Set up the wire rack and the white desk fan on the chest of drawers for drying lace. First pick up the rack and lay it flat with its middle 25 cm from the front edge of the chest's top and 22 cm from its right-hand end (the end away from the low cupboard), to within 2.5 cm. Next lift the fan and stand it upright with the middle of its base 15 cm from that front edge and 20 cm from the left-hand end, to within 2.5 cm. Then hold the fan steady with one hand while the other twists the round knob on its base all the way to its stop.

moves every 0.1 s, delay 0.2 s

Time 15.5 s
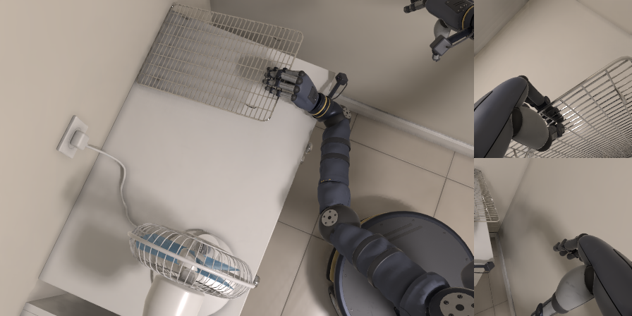C578 R595723361500600500463500593096t515488623i521606624m504606625r487607622l472604602e683696340 L520776361408507539507600497000t515469623i521455624m505454623r487454621l472451609e557770266

L512480494503500506500
L513480494503500506500
L511481493503500506500
L509481490503500507500
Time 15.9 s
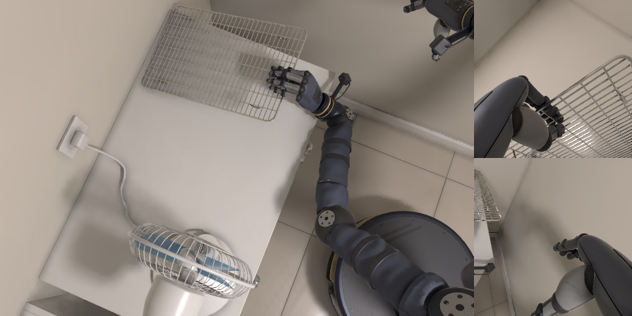C578 R595723361500600500463500593096t515488623i521606624m504606625r487607622l472604602e683696340 L524769359408501540501600500000t515470623i521455624m505454623r487454621l472451609e554769264

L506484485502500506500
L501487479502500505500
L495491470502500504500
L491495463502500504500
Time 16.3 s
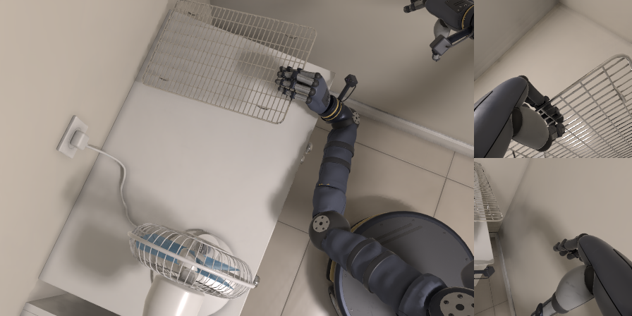C578 R595723361500600500463500593096t515488623i521606624m504606625r487607622l472604602e683696340 L527762354408494540494600502000t516470623i521455624m505454623r487454621l472451609e548769259

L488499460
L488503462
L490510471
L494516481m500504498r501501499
